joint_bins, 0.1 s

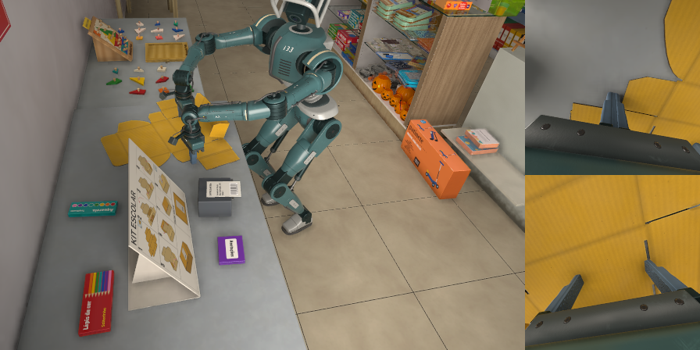R joints 84 13 -91 66 -95 85 -125, 548 -50 15, 1 0 -100, -2 -100 0, 109. L joints 86 25 -95 52 91 -82 31, 611 221 12, 0 0 -100, 7 -100 0, 0. Torso joints 287. Base. Camera 987 1356 972, -40 -65 -65, -88 47 7

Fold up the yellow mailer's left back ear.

128 128 128 128 128 128 128 255 128 128 128 128 128 128 128 1 128 128 128 128
